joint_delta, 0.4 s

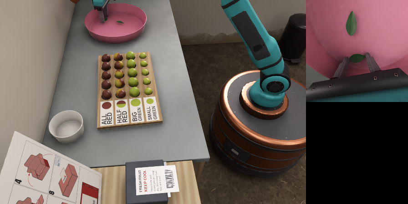R joints 17 35 65 0 79 -5, 954 -275 18, 1 0 -100, 21 98 0, 50. Camera 703 902 721, -1 -64 -77, -100 1 0

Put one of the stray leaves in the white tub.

R485491443500567595499
